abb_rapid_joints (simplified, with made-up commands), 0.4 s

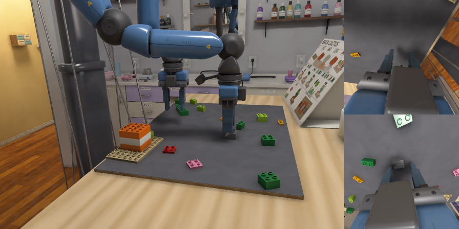R joints -37 29 55 0 -85 12, 480 101 53, 0 0 -100, 43 -90 0, 49. L joints -29 -21 119 0 -99 -32, 263 106 75, 0 0 -100, -88 -48 0, 43. Torso joints 832. Base. Camera 867 -552 321, -66 70 -29, 74 67 -5
T_ROB_R: MoveAbsJ [-37.4,29.1,55.0,0.5,-84.8,12.0], v10, fine, tool0;
T_ROB_R: g_MoveTo 49.4;
T_ROB_L: MoveAbsJ [-29.3,-20.7,118.9,0.3,-98.7,-31.9], v10, fine, tool0;
T_ROB_L: g_MoveTo 43.4;
Set_torso [832.3];
Set_base [0.0,0.0,0.0];

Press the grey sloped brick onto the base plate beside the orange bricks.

T_ROB_R: MoveAbsJ [-38.0,30.7,52.2,0.5,-83.4,12.0], v30, fine, tool0;
T_ROB_L: MoveAbsJ [-29.3,-20.7,118.8,0.3,-98.7,-32.0], v10, fine, tool0;
Set_base [0.0,0.2,0.0];
